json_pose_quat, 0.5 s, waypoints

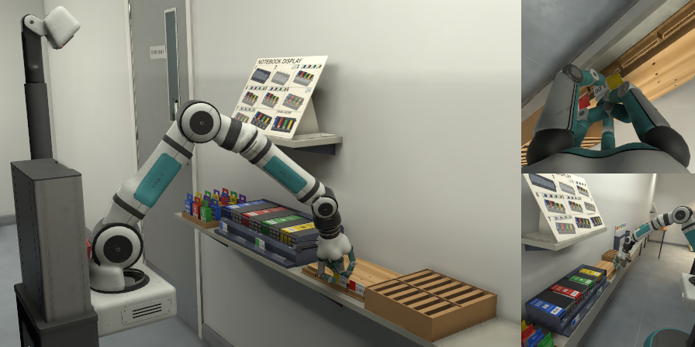R 662 -132 43, 33 10 -94, 95 -3 32, 20, tips 0 -21 142, -14 4 118, 9 13 146, -9 13 147, 20 7 92. Base. Camera -347 -1274 637, 54 82 -19, 84 -55 -2
{"arm": {"position": [0.662, -0.132, 0.043], "rotation": [0.079, 0.699, 0.694, 0.154], "gripper": 0.020, "thumb": [0.000, -0.021, 0.142], "index": [-0.014, 0.004, 0.118], "middle": [0.009, 0.013, 0.146], "ring": [-0.009, 0.013, 0.147], "little": [0.020, 0.007, 0.092]}, "base": [0.000, 0.000, 0.000]}

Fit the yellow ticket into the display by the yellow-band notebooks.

{"arm": {"position": [0.662, -0.131, 0.035], "rotation": [0.080, 0.699, 0.694, 0.154], "gripper": 0.015, "thumb": [0.000, -0.019, 0.144], "index": [-0.017, 0.005, 0.113], "middle": [0.007, 0.011, 0.146], "ring": [-0.008, 0.011, 0.147], "little": [0.020, 0.007, 0.094]}}
